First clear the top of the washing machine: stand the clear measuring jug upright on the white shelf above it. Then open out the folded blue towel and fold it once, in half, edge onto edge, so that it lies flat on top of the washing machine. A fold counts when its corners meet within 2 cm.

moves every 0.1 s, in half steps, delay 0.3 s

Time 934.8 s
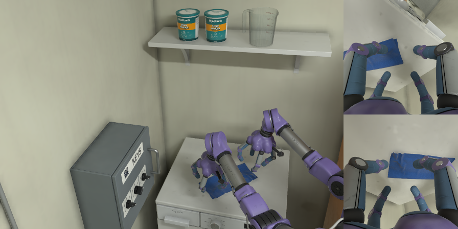C531 R585776602477596514404475509089t500445679i555500679m500554679r446500679 L528778571491597524450517415090t500555679i556500679m500445678r445500679

R514478493 L508472489501500497500
R507492496501500497500 L504488495
hold
hold
hold
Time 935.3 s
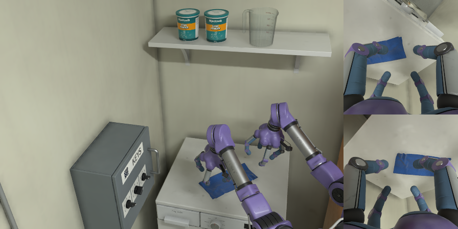C531 R591766599480596519403478510089t500445679i555500679m500554679r446500679 L532766567495596527450521416090t500555679i555500679m500445678r445500679

hold
hold
hold
hold
hold
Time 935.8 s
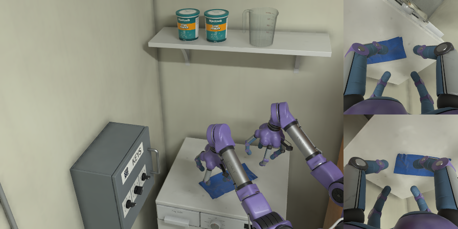C531 R591766598480596519403478509089t500445679i555500679m500554679r446500679 L532766566495596527450521416090t500555679i555500679m500445678r445500679

hold
hold
hold
hold
hold
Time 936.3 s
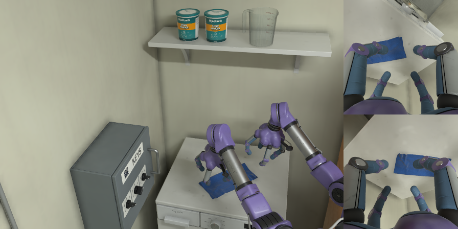C531 R591766598480596519403478509089t500445679i555500679m500554679r446500679 L532766567495596527450521416090t500555679i555500679m500445678r445500679

done
